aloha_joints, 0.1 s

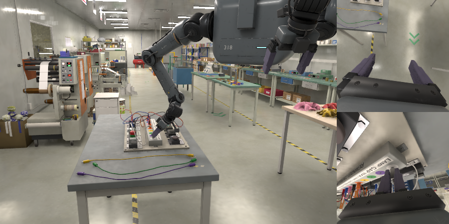R joints -29 69 -83 96 53 -57 135, -58 -560 896, 12 -62 -78, 98 21 -1, 13. L joints 129 52 -116 127 -69 50 -156, 307 181 1352, -41 -29 -87, -57 82 0, 94. Torso joints 659. Base. Camera 1130 310 1408, -81 -53 -24, -55 84 1
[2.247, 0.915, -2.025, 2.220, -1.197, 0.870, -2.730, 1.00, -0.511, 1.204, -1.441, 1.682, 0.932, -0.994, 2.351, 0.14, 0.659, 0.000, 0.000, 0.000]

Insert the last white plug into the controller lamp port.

[2.249, 0.916, -2.025, 2.219, -1.199, 0.872, -2.732, 1.00, -0.509, 1.198, -1.432, 1.666, 0.897, -0.979, 2.377, 0.00, 0.659, 0.000, 0.000, 0.000]
